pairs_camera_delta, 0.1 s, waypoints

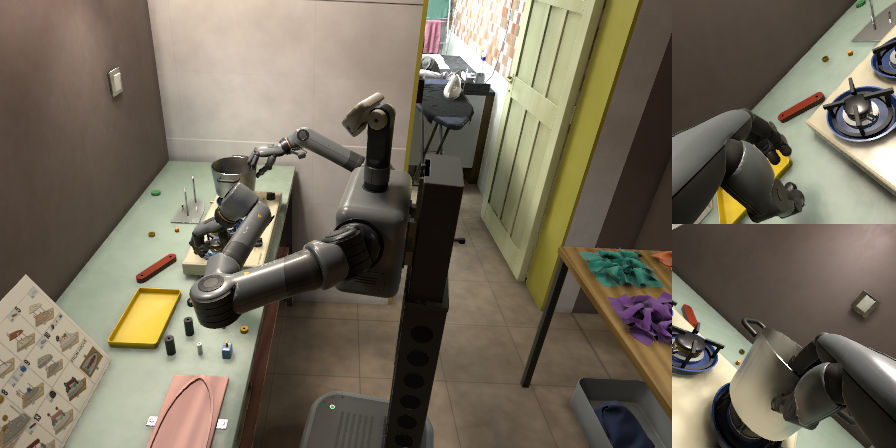R -296 -187 1829, -48 81 34, -84 -32 -43, 0, tips 17 39 123, 24 55 124, 6 53 124, -13 57 121. L -352 81 1418, -3 87 50, 97 15 -20, 43, tips 17 -17 123, 26 -76 125, 6 -76 125, -13 -40 67. Base. Camera 1762, 4 -87 -50

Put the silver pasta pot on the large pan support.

R: position x=+0 y=+0 z=+0 rotation rx=+0.0 ry=-0.5 rz=+0.8 grip=+13 thumb thumb_x=+0 thumb_y=-10 thumb_z=+0 index index_x=+1 index_y=+10 index_z=+0 middle middle_x=+0 middle_y=+10 middle_z=+0 ring ring_x=-1 ring_y=+9 ring_z=+0 | L: position x=+0 y=+0 z=+0 rotation rx=+0.1 ry=-0.1 rz=+0.1 grip=+1 thumb thumb_x=+0 thumb_y=+0 thumb_z=+0 index index_x=+0 index_y=+0 index_z=-1 middle middle_x=+0 middle_y=+0 middle_z=+0 ring ring_x=+0 ring_y=+0 ring_z=+0 | base forward=+0 left=+0 turn_left=+0.0
